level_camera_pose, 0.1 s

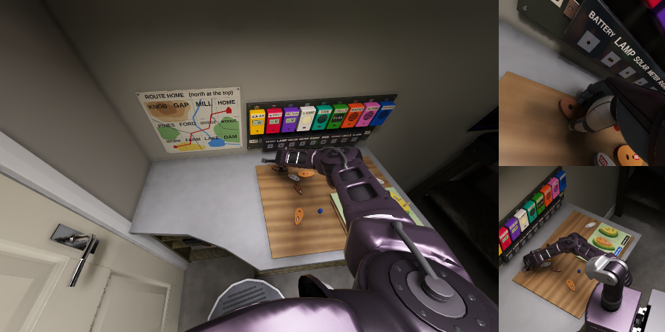R 149 659 543, 0 100 0, 27 0 96, 27, tips 13 22 107, 20 62 105, 3 61 105, -11 71 102, -23 73 92. Base. Head -17 50. Camera 685, 0 77 64, 100 0 0
R537665386500600500527500596027t500500500i500500500m500500500r500500500l500500500 B500500500 E500500

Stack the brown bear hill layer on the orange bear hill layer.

R538663386500600500527500596013t500524493i499489497m501490496
